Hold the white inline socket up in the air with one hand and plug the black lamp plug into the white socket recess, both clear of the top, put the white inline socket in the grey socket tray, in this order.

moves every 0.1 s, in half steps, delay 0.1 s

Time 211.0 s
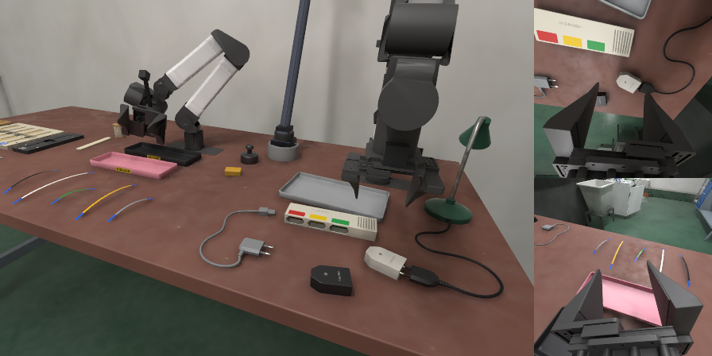C525 R412555441493533406404471496075 L549558359501600501593500464075

hold
R502498498501498504500 L500500500502496500500
R503496493499494508500 L502500498504492501500
R506490487500486516500 L501502496506486501500
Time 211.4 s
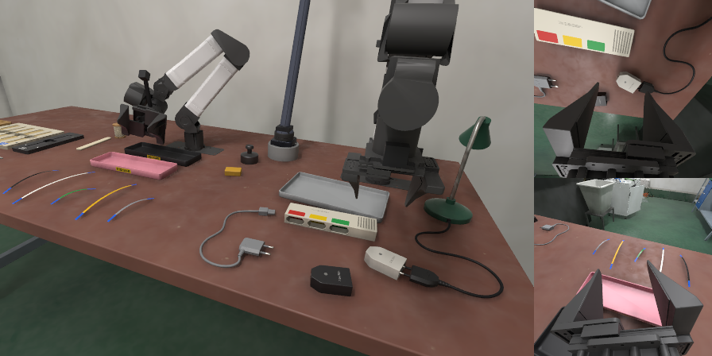C525 R412555441494533406405471496075 L549558359501600502593500464075

R511484480500478524500 L503504492508478503497
R517478475499474533500 L504504489510470503500
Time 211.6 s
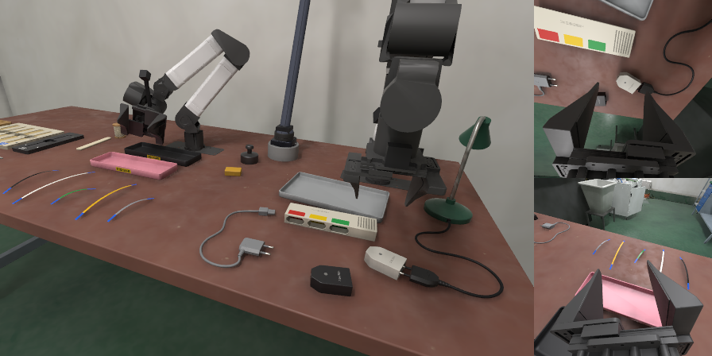C525 R413554440495533406406468493075 L549558359501600503595501467075

R518480473499472533500 L506504487513466504500
R518482473499470533500 L506504487511466504500
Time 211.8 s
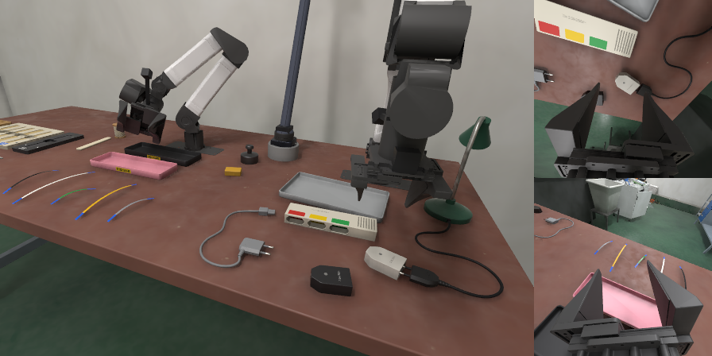C525 R415552437501532405411457484075 L550559358499600507597502478072

R520480473499470535500 L506504485511464504500
R520480473499470535500 L504504485509464505500
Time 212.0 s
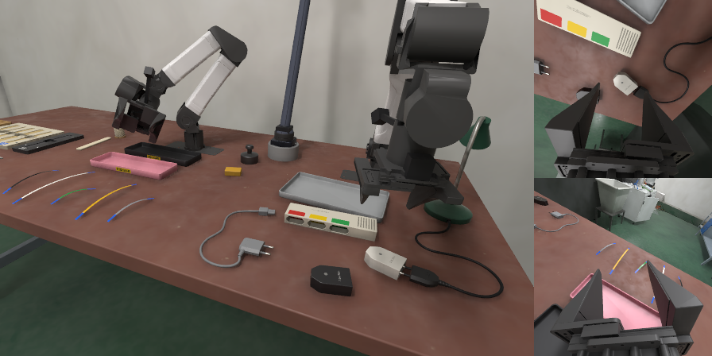C525 R416551436505532405416451479075 L550559357497600510599504486072

R522480471499470535500 L506506485507462507497
R522480469497470535500 L506506485507462507500
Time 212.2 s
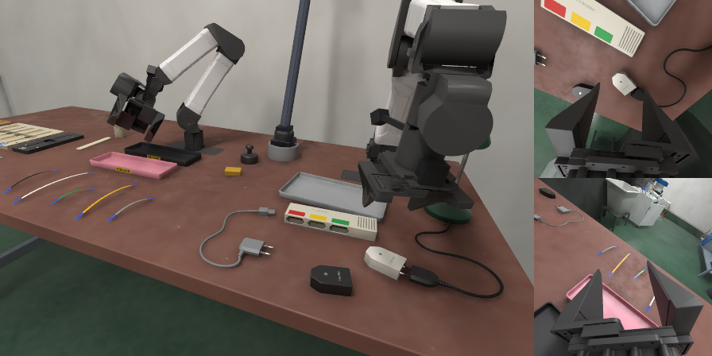C525 R418549433512533406425441470075 L551559356494599512600506499072

R524482468495470535500 L506506485507462507497
R526484470495470535500 L504508485509462507500
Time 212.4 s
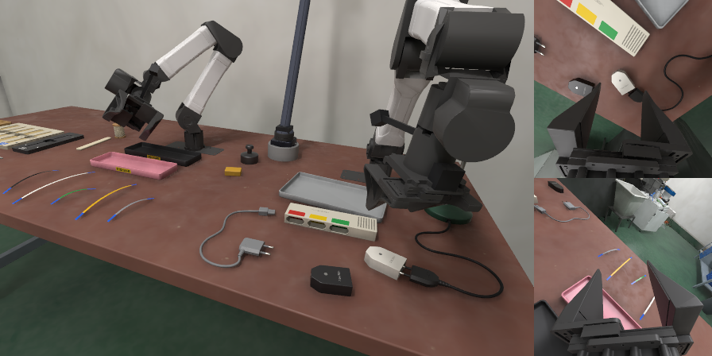C525 R420548431516533407432435465075 L551559355492599513599508508069

R526486470495468535500 L504506485509462507500
R528488470493468533500 L504504483509462507500
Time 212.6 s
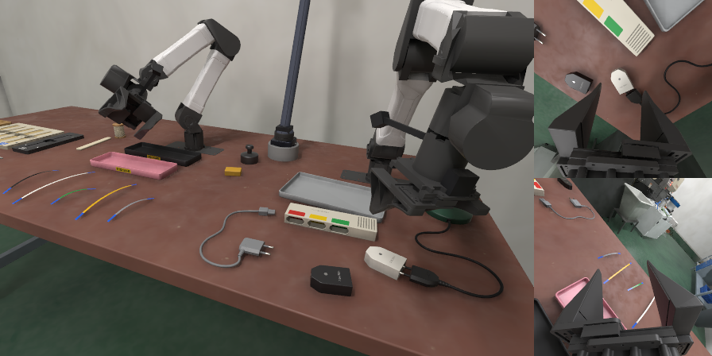C525 R422546428520534408442428461075 L551560354488598514598509519067

R530490467491470534497 L504504483509462507500
R532494467490470532500 L504506485509462509500
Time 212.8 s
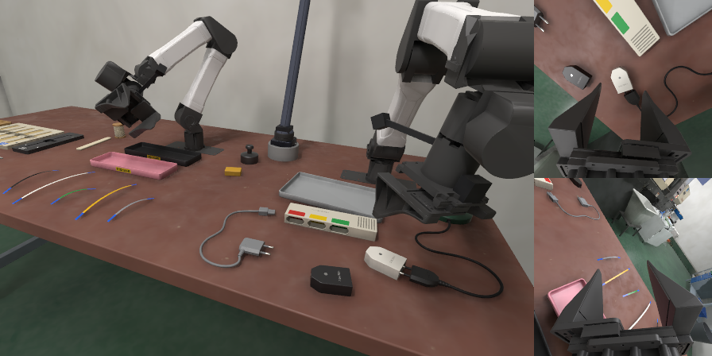C525 R425545425527534410457421457075 L552561352484598515594510533067

R533494465489470532497 L506506487511462508497
R533494463489470532500 L506508487513462508500
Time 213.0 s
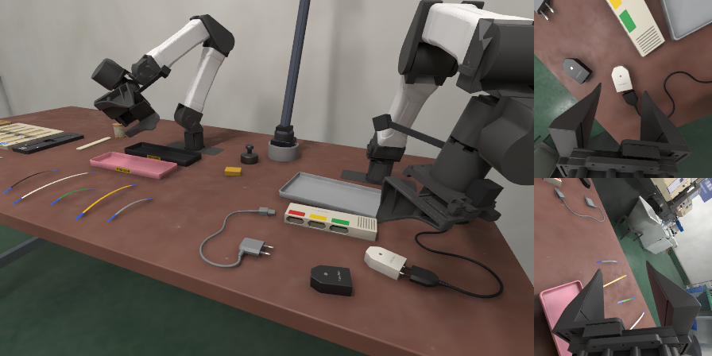C525 R427545423531534411466417456072 L552561351481597515591511541067

R535496463487470532500 L506512485515462506500
R537496462487468532500 L506514485515462506500
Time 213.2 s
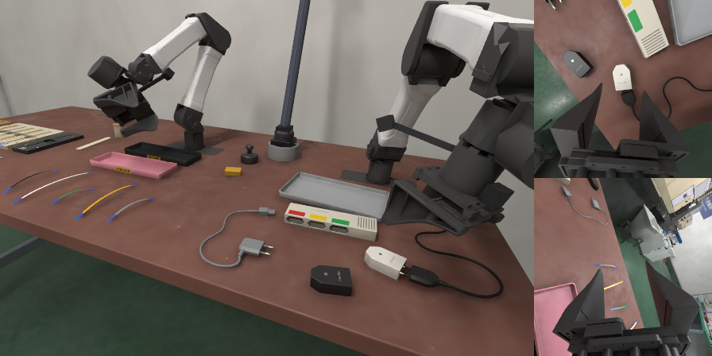C525 R430544420535535413478413456070 L553561350477596516585512551064

R539496462487468532497 L506512487515462506500
R539498462487468532500 L506514487517464506500
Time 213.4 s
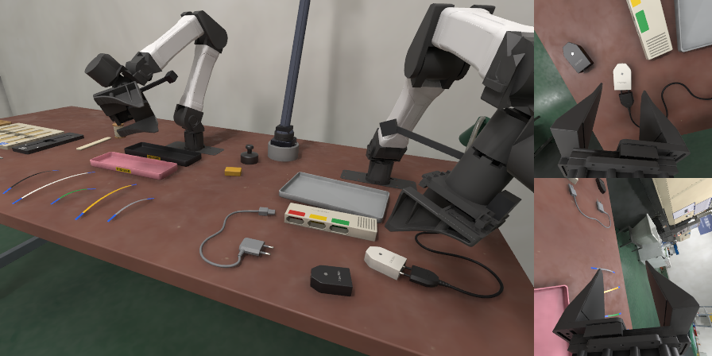C525 R433544417540535415490410458070 L553562349473595518579511561064

R539498462487470532500 L504520487519466507497
R537500462488470530500 L503534490521472505500
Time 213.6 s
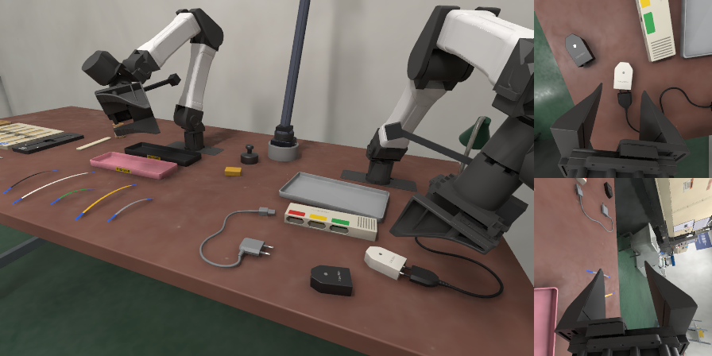C525 R438544413546536419505407462067 L554563347469593519570509571062

R535498463488470530500 L503548492521484503500
R530498467490474526500 L501550496516494500500
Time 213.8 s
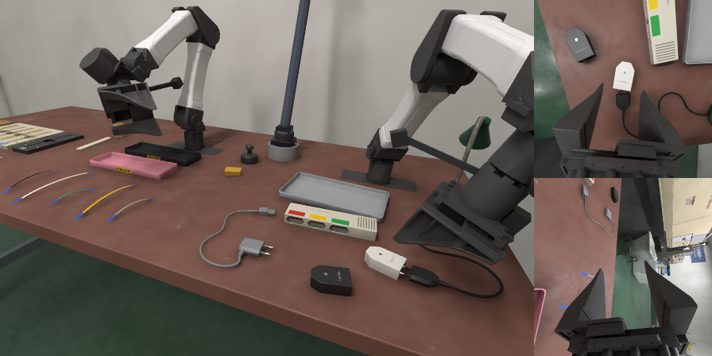C525 R440544411549537421514407466067 L554565347466592521565506576061

R525500476493480519500 L500542498512500500500
R516500486496488513500 L502526498
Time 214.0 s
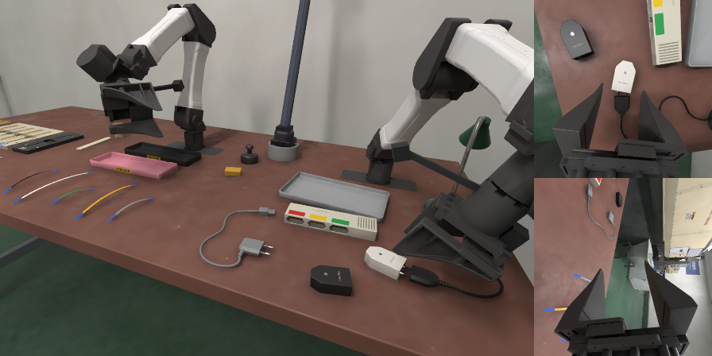C525 R443544407553538424526408471067 L554571346466590527563501577061

L504514497502500500500
R503500495
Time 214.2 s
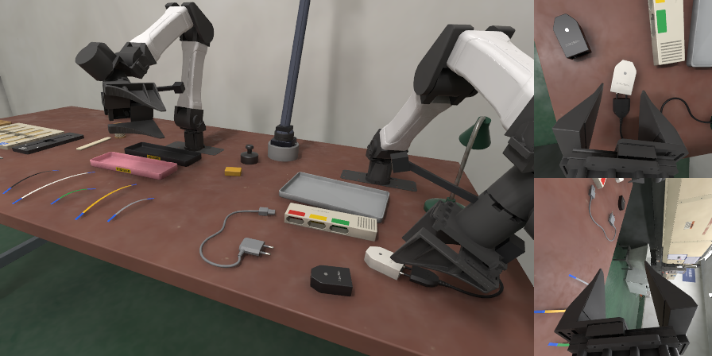C525 R445544406554539426530408473067 L554573346466590528563500577061

L500506498
hold
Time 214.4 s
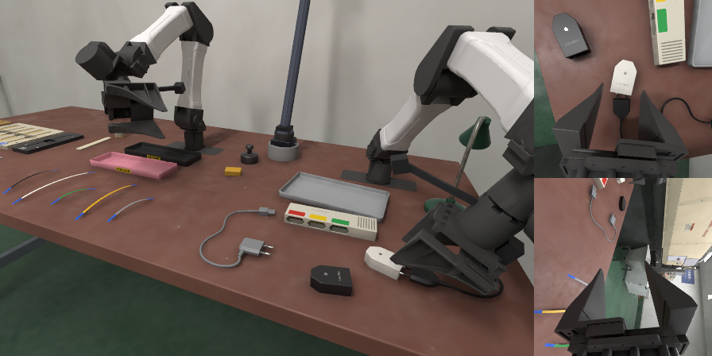C525 R445544406554540426531409474067 L554573346466590528563500577061

L502508498
L500514500500502500500
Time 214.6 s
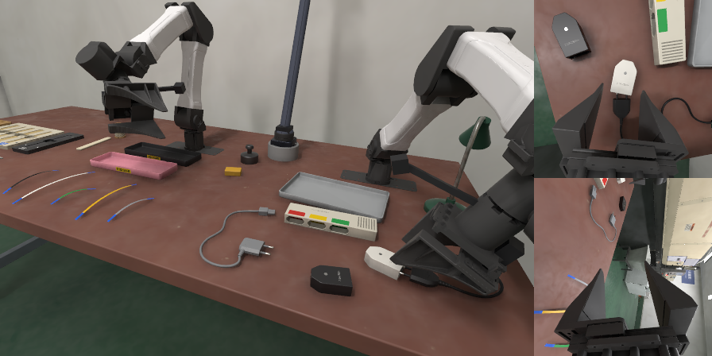C525 R445544406554540426531409474067 L554573346466590528563500577061

L500524500500504500500
L500534502500506500500
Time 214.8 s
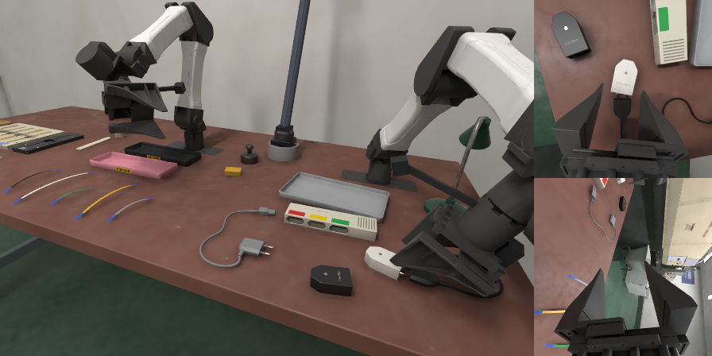C525 R445544406554540426531409474067 L554574346466590528564500577061

L500542502500506500500
L498544502
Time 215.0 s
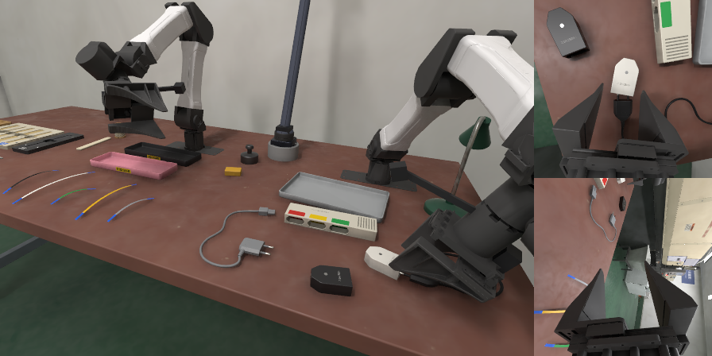C525 R445544406554540426531409474067 L554576346466590528565501576061

L498538502
L500530502
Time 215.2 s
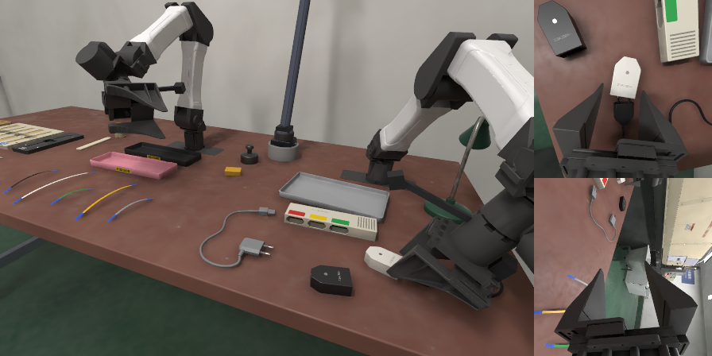C525 R445544406554540426531409474067 L554580346467590528566501576061

L500520502
hold
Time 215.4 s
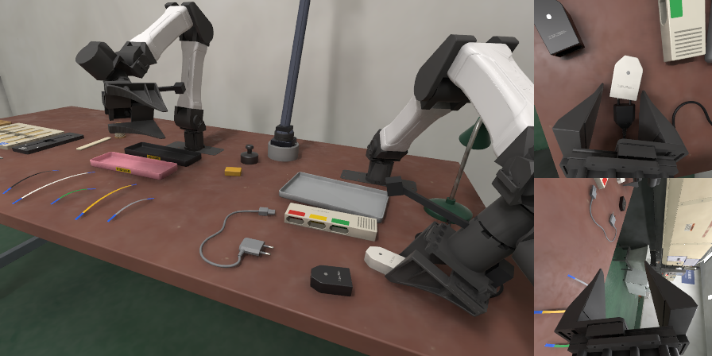C525 R445544406554540426531409474067 L554582346466590528566501576061

hold
L501508504500502500460
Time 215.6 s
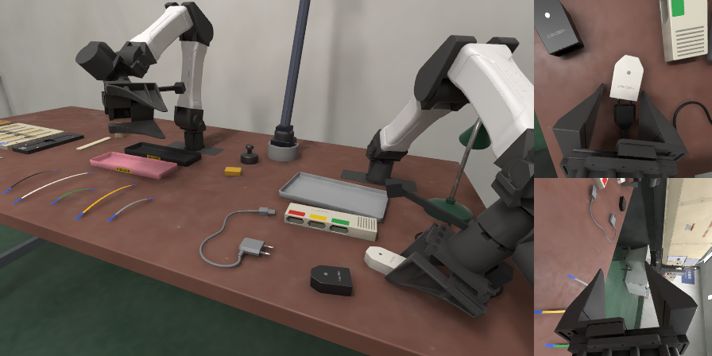C525 R445544406554540426531409474067 L554582346466590528566501575061

L501508504500502500460
L498508502500502498460
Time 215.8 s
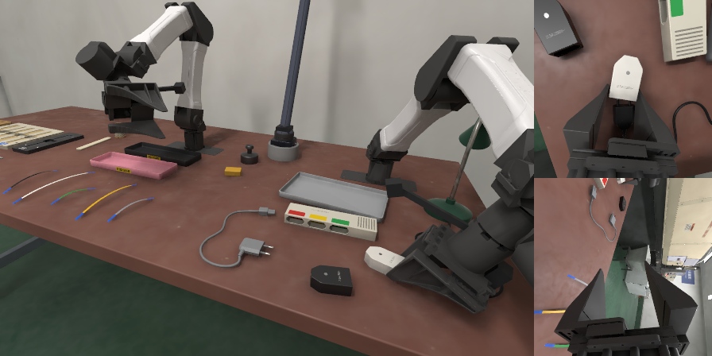C525 R445544406554540426531409474067 L554582346466590528566501575039

L498508500500502498490
L500508500500502498490
R503500493496496503500 L500506500500502498490
R508500489493492505500 L498504500
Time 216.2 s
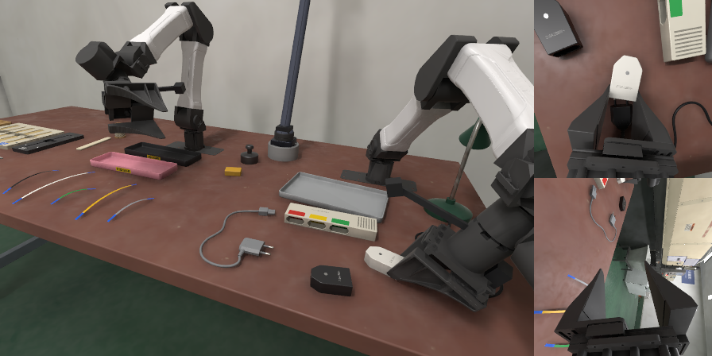C525 R445544406554540426531409474067 L554582347467590529566501575039

R519502479488486512500 L494502501498500498500
R530502471482480517500 L492500503
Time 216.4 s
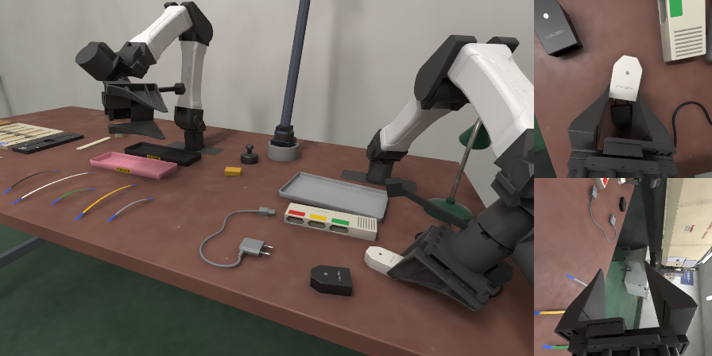C525 R446544405556539427533409476067 L554582347466590529566501575039

R539504464479474519500 L491500505
R543504461477470522500 L487498510500500500500
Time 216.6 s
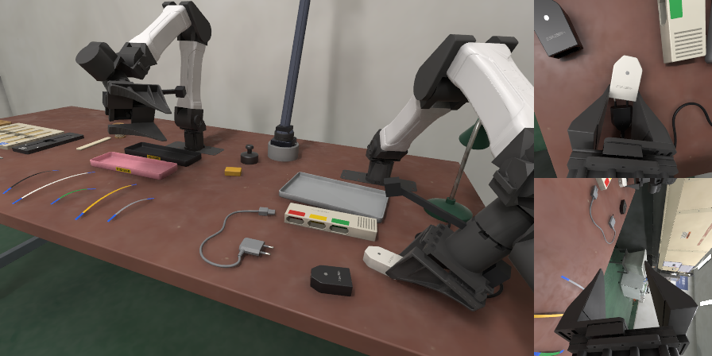C525 R448544403557538428537409481067 L553582347467590528566501575039

R545506461477470524500 L486496512
R547506459475470524500 L482494515
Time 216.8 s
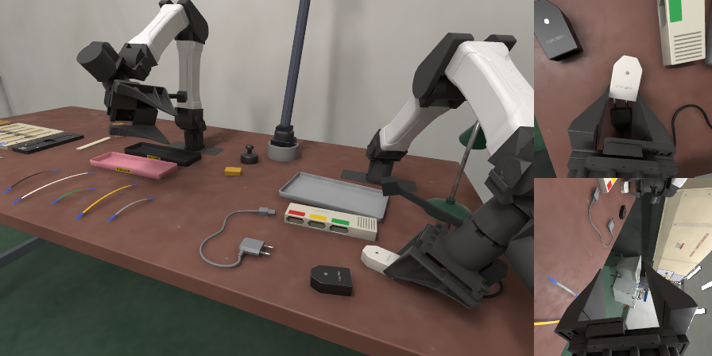C525 R452545399562537431546411493067 L552582348467590528566501575039

R547508459477470524500 L484484513498500500500
R547508459477470524500 L485468510
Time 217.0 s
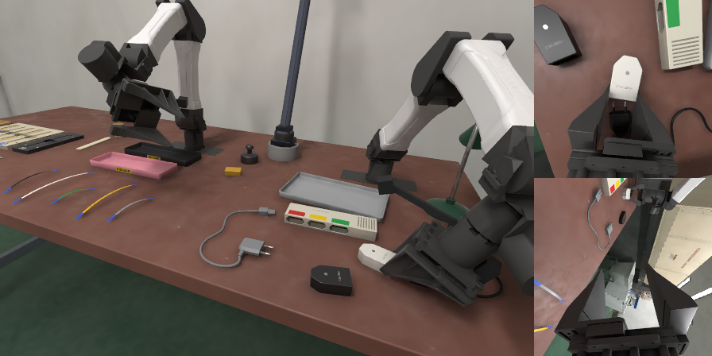C525 R455545397565537433550414501067 L551582349467590529566500575039

R547508459477468524500 L491452505
R547510461477468524500 L493442505500498500500
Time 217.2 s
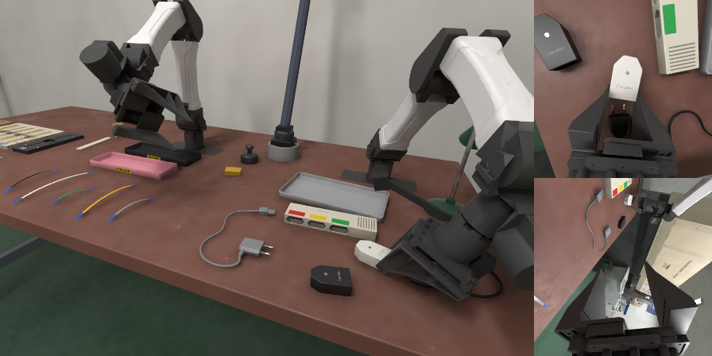C525 R459546394568537437556418512067 L550580350467590528566501575039

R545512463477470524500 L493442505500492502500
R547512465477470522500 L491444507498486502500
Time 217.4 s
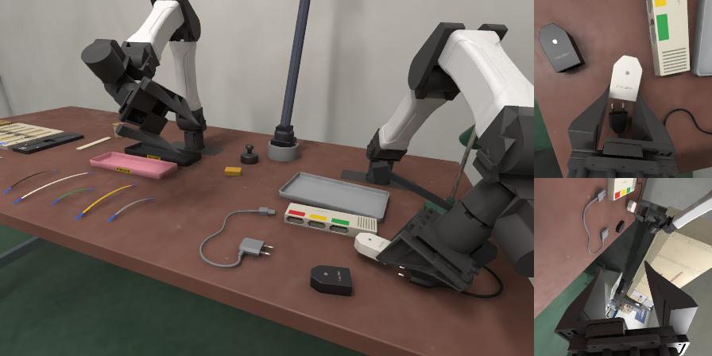C525 R463546390572538441559423523067 L550576350467590528566500575039

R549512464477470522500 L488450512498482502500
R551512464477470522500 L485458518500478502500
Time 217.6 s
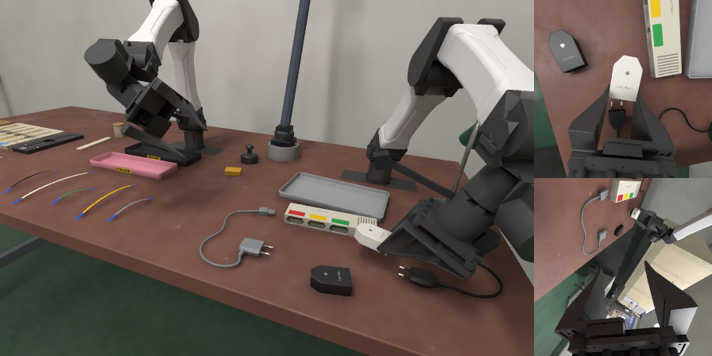C525 R467547387574538445562429534067 L550572350466590527563501578039

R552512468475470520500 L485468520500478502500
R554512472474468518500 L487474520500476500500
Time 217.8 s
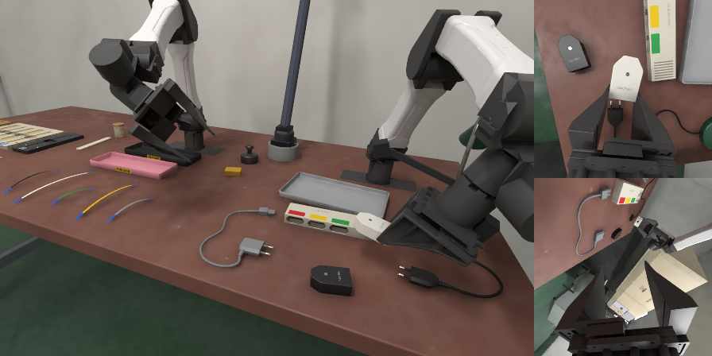C525 R472548384577539449562436544067 L548568352464590524558501581039

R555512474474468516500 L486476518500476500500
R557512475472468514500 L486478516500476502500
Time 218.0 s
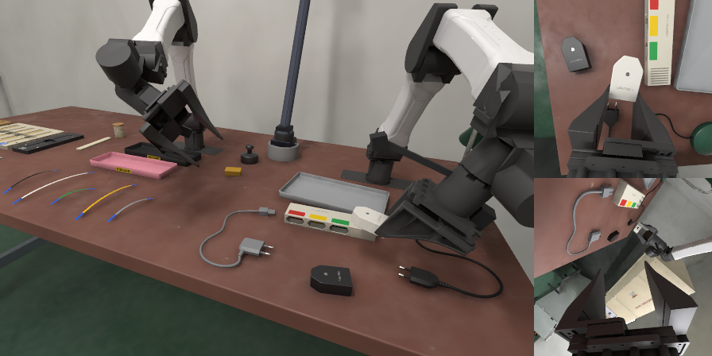C525 R477549381580540454560445558067 L547566354463590521551501586039

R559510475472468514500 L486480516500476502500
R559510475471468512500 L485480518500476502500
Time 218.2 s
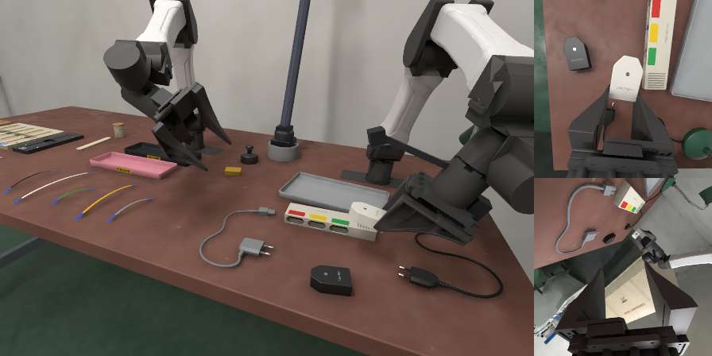C525 R482550379582539458557453568067 L546564355461590519544501590039

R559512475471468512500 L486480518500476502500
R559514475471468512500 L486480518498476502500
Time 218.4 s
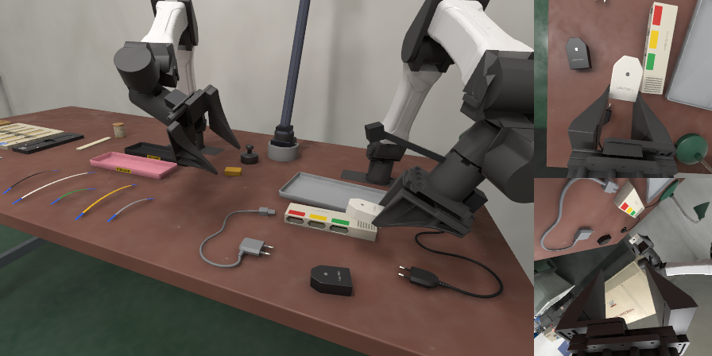C525 R486551377584539462553459574067 L545563356460590517540501592039

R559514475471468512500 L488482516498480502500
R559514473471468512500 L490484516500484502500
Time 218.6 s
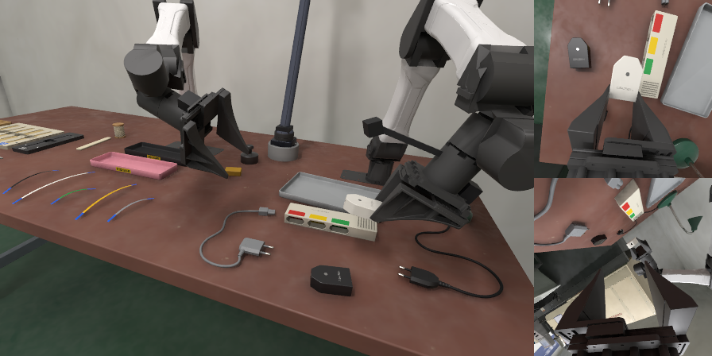C525 R491552375586539466547468582067 L544562357459590514533501594039

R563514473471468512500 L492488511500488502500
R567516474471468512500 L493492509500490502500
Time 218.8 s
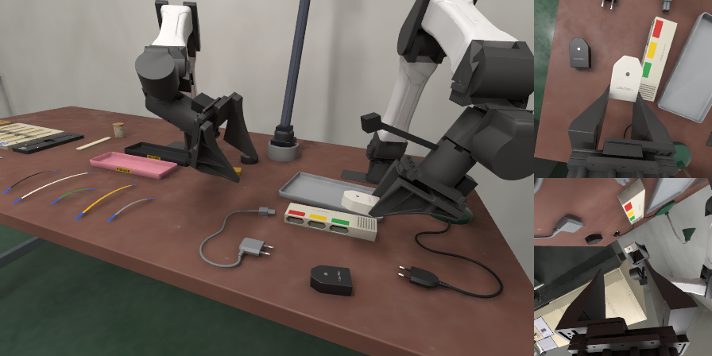C525 R496553373587540471540477589067 L544561359458590511528501596039

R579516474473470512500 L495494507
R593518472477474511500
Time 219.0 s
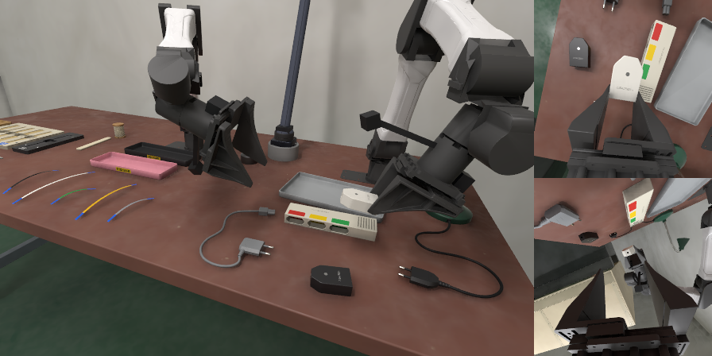C525 R503554370588541477530489595067 L543561360458590510524501597039

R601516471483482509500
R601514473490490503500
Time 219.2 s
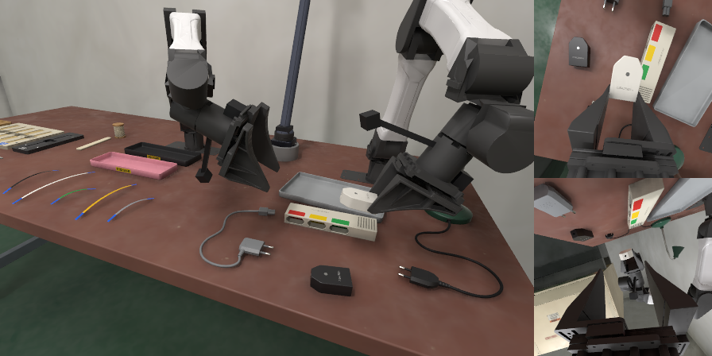C525 R508555368589542480525495597067 L544560360458590510524501597039

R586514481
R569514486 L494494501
